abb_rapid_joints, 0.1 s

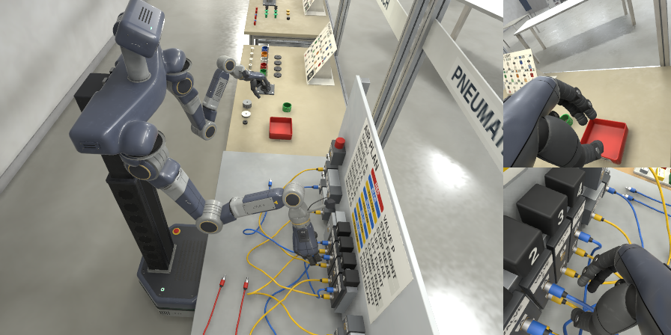R joints 8 40 -8 75 -22 -93 91, 618 -313 1007, 38 17 -91, 2 -98 -17, 28, tips 15 26 124, 24 68 125, 6 68 125, -10 41 65, -22 39 60. L joints 43 22 8 120 20 -95 -1, 412 453 1103, 32 -8 -94, -78 -60 -21, 27, tips 15 -26 124, 23 -68 125, 6 -68 126, -10 -41 66, -22 -39 60. Torso joints 691. Base. Camera 406 -842 1981, -2 68 -74, 100 5 2
T_ROB_R: MoveAbsJ [8.1,39.6,-7.5,75.2,-22.0,-92.8,91.3], vmax, fine, tool0;
T_ROB_R: g_MoveTo 27.6;
T_ROB_R: Set_thumb [14.7,25.6,124.3];
T_ROB_R: Set_index [23.7,68.0,125.2];
T_ROB_R: Set_middle [6.0,68.3,125.3];
T_ROB_R: Set_ring [-9.8,41.1,65.1];
T_ROB_R: Set_little [-21.5,39.3,59.8];
T_ROB_L: MoveAbsJ [43.5,21.7,8.4,119.7,20.4,-94.5,-1.0], vmax, fine, tool0;
T_ROB_L: g_MoveTo 27.2;
T_ROB_L: Set_thumb [15.2,-25.6,124.5];
T_ROB_L: Set_index [23.5,-67.7,125.4];
T_ROB_L: Set_middle [6.5,-67.9,125.7];
T_ROB_L: Set_ring [-10.1,-40.6,66.3];
T_ROB_L: Set_little [-21.6,-38.7,59.5];
Set_torso [691.1];
Set_base [0.0,0.0,0.0];

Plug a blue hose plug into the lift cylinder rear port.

T_ROB_R: MoveAbsJ [7.5,37.0,-9.0,82.3,-20.7,-95.6,85.0], vmax, fine, tool0;
T_ROB_R: g_MoveTo 27.5;
T_ROB_R: Set_thumb [14.7,25.7,124.3];
T_ROB_R: Set_index [23.8,68.2,124.7];
T_ROB_R: Set_middle [6.3,68.5,125.7];
T_ROB_R: Set_ring [-9.8,40.3,65.2];
T_ROB_R: Set_little [-21.3,39.4,59.9];
T_ROB_L: MoveAbsJ [43.5,21.7,8.4,119.7,20.3,-94.4,-1.0], vmax, fine, tool0;
Set_base [0.1,0.0,0.0];
